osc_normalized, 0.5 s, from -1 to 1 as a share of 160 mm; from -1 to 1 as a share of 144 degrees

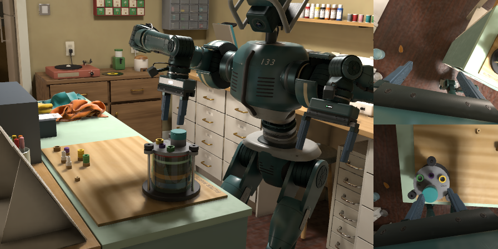R 454 -25 228, 14 0 -99, 1 -100 0, 57. L 359 407 220, 34 0 -94, -1 -100 0, 110. Base. Camera 1332 928 575, -67 -69 -27, -72 70 2

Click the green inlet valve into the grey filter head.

[0.178, -0.589, -0.176, 0.001, -0.001, -0.020, 0.08, 0.000, 0.000, 0.000, 0.000, 0.000, 0.000, -1.00, 0.000, 0.000, 0.000]
